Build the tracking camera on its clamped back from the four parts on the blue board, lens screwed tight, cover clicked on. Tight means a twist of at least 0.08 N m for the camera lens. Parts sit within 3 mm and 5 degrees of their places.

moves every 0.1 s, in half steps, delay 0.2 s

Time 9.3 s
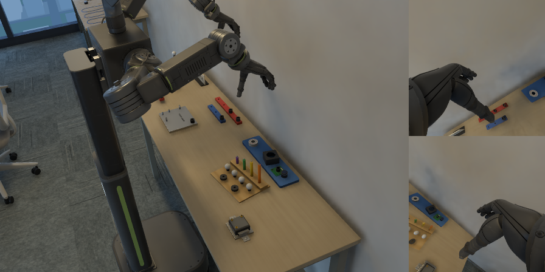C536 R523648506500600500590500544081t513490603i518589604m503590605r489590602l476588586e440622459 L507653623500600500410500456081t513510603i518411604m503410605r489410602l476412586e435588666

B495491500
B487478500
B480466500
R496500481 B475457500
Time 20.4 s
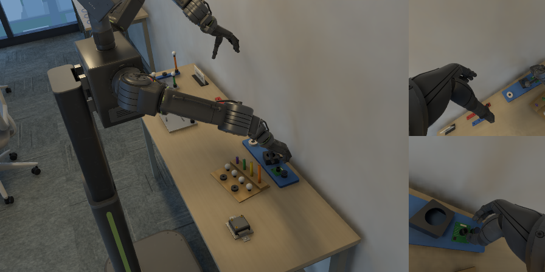C536 R550756550500600500600500505031t513518604i520561606m505562605r492534556l482532550e507665492 L504653587500600500410500456081t513510603i518411604m503410605r489410602l476412586e432588630

R496534499
R496520499
hold
hold
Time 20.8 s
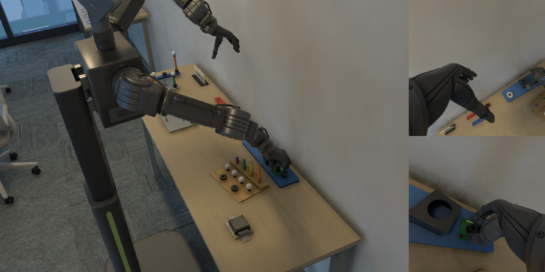C536 R550765550499600500600501505031t513518604i520561606m505562605r492534556l482532550e505670495 L504653587500600500410500456081t513510603i518411604m503410605r489410602l476412586e432588630

hold
Rt500503500i500497500m500498500
Rt500505500i500494500m500496500
Rm500496500
Rt500504500i500494500m500496500
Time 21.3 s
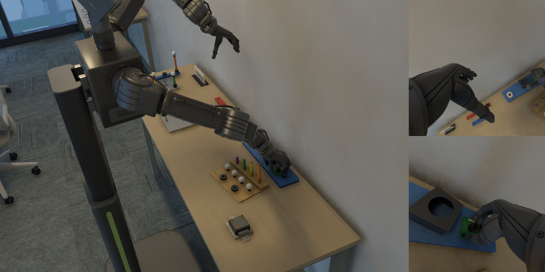C536 R550766550500600500600500505030t513518604i520560606m505561605r492534556l482532550e505671496 L504653587500600500410500456081t513510603i518411604m503410605r489410602l476412586e432588630

Rt500504500i500494500m500496500
Rt500504500i500494500m500496500
Rt500504500i500494500m500496500
Rt500499500i500499499m500496500
